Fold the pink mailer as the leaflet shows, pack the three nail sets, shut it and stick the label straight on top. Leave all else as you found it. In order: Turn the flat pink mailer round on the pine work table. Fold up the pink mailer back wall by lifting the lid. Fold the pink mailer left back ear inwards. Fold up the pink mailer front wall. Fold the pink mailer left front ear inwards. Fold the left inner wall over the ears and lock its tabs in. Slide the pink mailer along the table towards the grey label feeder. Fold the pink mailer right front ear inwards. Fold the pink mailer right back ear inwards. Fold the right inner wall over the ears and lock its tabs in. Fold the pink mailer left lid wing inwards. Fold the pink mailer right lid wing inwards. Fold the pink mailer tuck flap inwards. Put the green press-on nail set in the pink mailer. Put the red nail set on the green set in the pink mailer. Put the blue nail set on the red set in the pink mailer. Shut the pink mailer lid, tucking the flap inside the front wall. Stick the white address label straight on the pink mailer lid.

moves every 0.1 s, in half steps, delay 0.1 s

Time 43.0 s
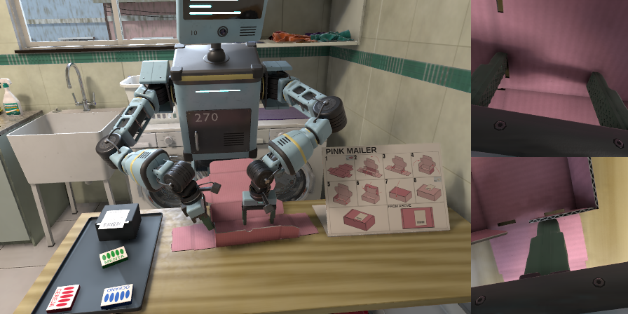C524 R479652451536593510517503402000e393598488 L517663471499599517400500494086e576571492

R562516470496502499500
R543518462
R524514470
hold
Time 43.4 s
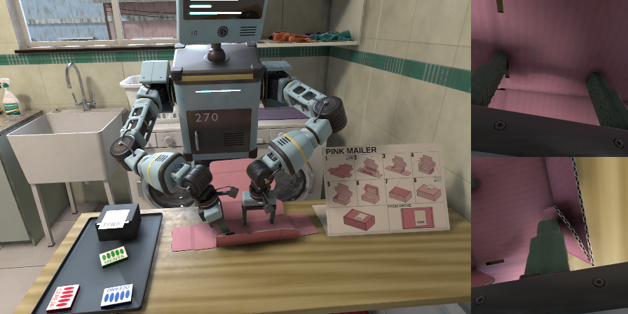C524 R490654445536593506516501401000e406599486 L517663471499599517400500494086e576571492

R495494506508500499500
R483480525521502499500
R470468532532512502500 L503510502
R455458534538526507500 L503486502503498500464
